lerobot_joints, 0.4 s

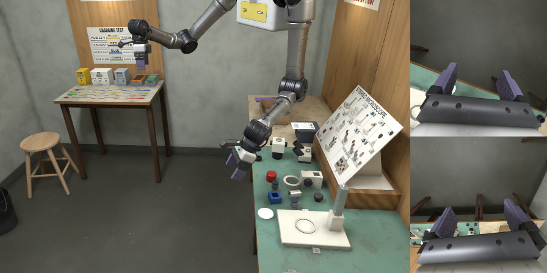R joints 35 25 -26 95 -141 114 51, 541 -253 1204, 1 1 -100, -39 -92 -1, 94. L joints -6 0 30 90 23 -66 129, 384 387 937, 44 -12 -89, -27 -96 0, 80. Torso joints 667. Base. Camera 836 1172 1587, -34 -80 -49, -91 41 -3
{"right_j1.pos": 35.3, "right_j2.pos": 25.5, "right_j3.pos": -26.3, "right_j4.pos": 94.8, "right_j5.pos": -141.0, "right_j6.pos": 114.3, "right_j7.pos": 51.3, "right_grip.pos": 100, "left_j1.pos": -5.8, "left_j2.pos": -0.4, "left_j3.pos": 29.6, "left_j4.pos": 90.2, "left_j5.pos": 23.4, "left_j6.pos": -66.4, "left_j7.pos": 129.4, "left_grip.pos": 85, "t1.pos": 667.4, "forward.pos": 0.0, "left.pos": 0.0, "turn_left.pos": 0.0}

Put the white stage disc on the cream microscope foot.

{"right_j1.pos": 35.3, "right_j2.pos": 25.5, "right_j3.pos": -26.3, "right_j4.pos": 94.8, "right_j5.pos": -141.1, "right_j6.pos": 114.3, "right_j7.pos": 51.3, "right_grip.pos": 100, "left_j1.pos": -7.3, "left_j2.pos": 5.3, "left_j3.pos": 32.5, "left_j4.pos": 79.4, "left_j5.pos": 32.3, "left_j6.pos": -59.8, "left_j7.pos": 121.4, "left_grip.pos": 85, "t1.pos": 667.5, "forward.pos": 0.0, "left.pos": -0.1, "turn_left.pos": 0.0}
